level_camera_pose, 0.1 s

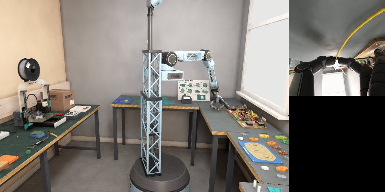R 816 604 2099, -3 70 -71, 97 -14 -18, 6, tips 0 -16 159, 30 114 165, 0 13 160, -30 100 174. Base. Camera 635, 0 21 98, 100 0 0
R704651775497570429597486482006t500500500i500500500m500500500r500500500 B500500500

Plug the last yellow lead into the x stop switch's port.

R704651775496570429597486482000t500510494i500492505m500486492r500494503
